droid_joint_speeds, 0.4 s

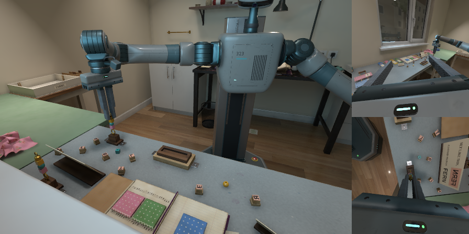R joints 101 82 -88 98 93 -102 144, 491 -598 901, 0 0 -100, 80 -60 0, 13. L joints 30 46 17 116 -66 74 -12, 541 299 1092, 42 -91 -7, -88 -42 22, 128. Torso joints 552. Base. Camera 1091 -286 1192, -89 -9 -44, -9 100 -3

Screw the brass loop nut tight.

[0.12, 0.00, -0.13, 0.00, 0.01, 0.02, 0.11, 0.82, 0.00, 0.00, 0.00, 0.00, 0.00, 0.00, 0.00, 0.00, 0.000, 0.000, 0.000, 0.000]
